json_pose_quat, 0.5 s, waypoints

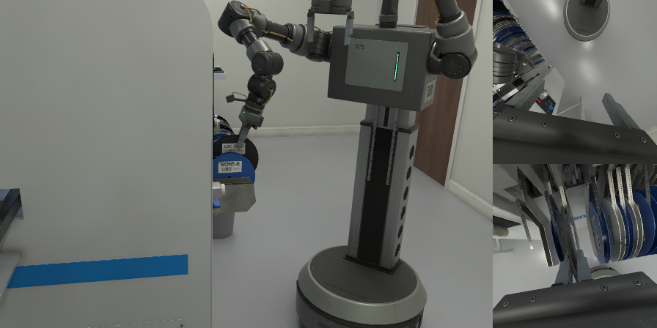R 522 -309 912, 24 -24 -94, -71 -70 0, 9. L 456 -37 1276, 0 0 -100, 0 100 0, 110. Camera 1847 614 1416, -78 -53 -34, -57 82 3
{"right": {"position": [0.522, -0.309, 0.912], "rotation": [0.067, 0.909, -0.378, 0.160], "gripper": 0.009}, "left": {"position": [0.456, -0.037, 1.276], "rotation": [0.000, 0.000, -1.000, 0.000], "gripper": 0.110}}

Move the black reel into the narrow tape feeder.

{"right": {"position": [0.532, -0.320, 0.865], "gripper": 0.007}}
